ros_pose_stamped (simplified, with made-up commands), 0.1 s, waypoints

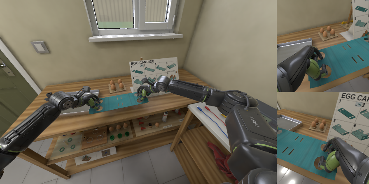R 580 -158 86, -1 50 -86, 100 0 -1, 10, tips 17 31 106, 17 65 108, 6 45 63, -10 43 55, -22 42 50. L 580 92 85, 0 -50 -87, -100 0 0, 9, tips 18 -31 107, 18 -65 108, 6 -45 62, -10 -43 55, -22 -42 50. Base. Camera 107 -25 518, 76 -22 -61, -28 -96 0
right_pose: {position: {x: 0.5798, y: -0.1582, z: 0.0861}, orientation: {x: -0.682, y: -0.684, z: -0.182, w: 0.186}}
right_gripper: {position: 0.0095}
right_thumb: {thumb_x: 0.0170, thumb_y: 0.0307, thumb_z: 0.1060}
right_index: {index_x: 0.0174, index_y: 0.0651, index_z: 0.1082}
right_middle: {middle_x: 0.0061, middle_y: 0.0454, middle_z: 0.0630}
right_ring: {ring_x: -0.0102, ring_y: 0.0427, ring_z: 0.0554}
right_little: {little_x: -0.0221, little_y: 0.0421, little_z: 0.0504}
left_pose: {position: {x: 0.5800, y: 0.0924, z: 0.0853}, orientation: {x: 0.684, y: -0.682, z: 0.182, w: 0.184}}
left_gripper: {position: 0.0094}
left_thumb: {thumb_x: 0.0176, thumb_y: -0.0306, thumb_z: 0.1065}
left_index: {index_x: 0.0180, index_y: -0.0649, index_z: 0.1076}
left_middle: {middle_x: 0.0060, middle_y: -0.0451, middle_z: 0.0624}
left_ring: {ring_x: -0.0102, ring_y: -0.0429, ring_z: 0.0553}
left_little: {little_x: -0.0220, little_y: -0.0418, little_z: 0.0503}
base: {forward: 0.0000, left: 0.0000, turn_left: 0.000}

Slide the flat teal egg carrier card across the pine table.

right_pose: {position: {x: 0.5799, y: -0.1570, z: 0.0863}, orientation: {x: -0.681, y: -0.685, z: -0.181, w: 0.186}}
right_gripper: {position: 0.0000}
right_thumb: {thumb_x: 0.0189, thumb_y: 0.0431, thumb_z: 0.1005}
right_index: {index_x: 0.0194, index_y: 0.0536, index_z: 0.1027}
right_middle: {middle_x: 0.0062, middle_y: 0.0444, middle_z: 0.0629}
right_ring: {ring_x: -0.0105, ring_y: 0.0422, ring_z: 0.0557}
right_little: {little_x: -0.0217, little_y: 0.0421, little_z: 0.0503}
left_pose: {position: {x: 0.5807, y: 0.0909, z: 0.0855}, orientation: {x: 0.685, y: -0.679, z: 0.188, w: 0.184}}
left_gripper: {position: 0.0000}
left_thumb: {thumb_x: 0.0187, thumb_y: -0.0430, thumb_z: 0.1008}
left_index: {index_x: 0.0197, index_y: -0.0544, index_z: 0.1030}
left_middle: {middle_x: 0.0060, middle_y: -0.0451, middle_z: 0.0623}
left_ring: {ring_x: -0.0103, ring_y: -0.0431, ring_z: 0.0551}
left_little: {little_x: -0.0211, little_y: -0.0408, little_z: 0.0512}
base: {forward: -0.0038, left: -0.0730, turn_left: 0.003}
